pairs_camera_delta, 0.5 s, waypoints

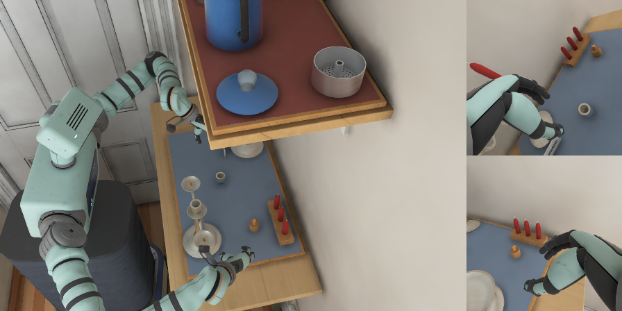R 1 278 1193, -21 -5 98, 97 -13 20, 48, tips 13 10 105, 20 71 105, 5 70 105. L -85 -47 1409, 3 63 77, -99 -8 11, 45, tips 13 -10 105, 20 -68 105, 6 -68 105. Base. Camera 1273, -3 -63 -78

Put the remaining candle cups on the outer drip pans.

R: position x=-6 y=-127 z=+82 rotation rx=-17.2 ry=+10.4 rz=+15.3 grip=-1 thumb thumb_x=+0 thumb_y=+0 thumb_z=+0 index index_x=+0 index_y=-2 index_z=+0 middle middle_x=+0 middle_y=-1 middle_z=+0 | L: position x=+15 y=-68 z=+161 rotation rx=+0.2 ry=-8.3 rz=-9.8 grip=+1 thumb thumb_x=+0 thumb_y=+0 thumb_z=+0 index index_x=+0 index_y=+1 index_z=+0 middle middle_x=+0 middle_y=+0 middle_z=+0 | base forward=+0 left=+0 turn_left=+0.0
